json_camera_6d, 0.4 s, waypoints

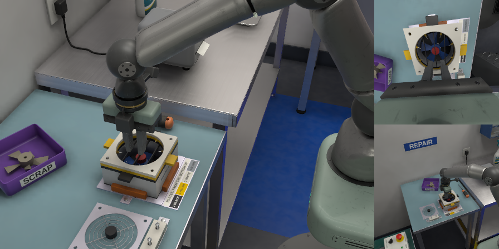R -112 48 994, 0 76 65, 94 23 -26, 18. Base. Camera 1586, 0 -76 -65
{"arm": {"position": [-0.112, 0.048, 0.994], "rotation": [0.348, -0.607, 0.714, 0.937, 0.226, -0.265], "gripper": 0.018}, "base": [0.000, 0.000, 0.000]}

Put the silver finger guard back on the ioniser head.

{"arm": {"position": [-0.138, 0.103, 0.924], "rotation": [0.348, -0.609, 0.712, 0.937, 0.225, -0.266], "gripper": 0.036}, "base": [0.000, 0.000, 0.000]}
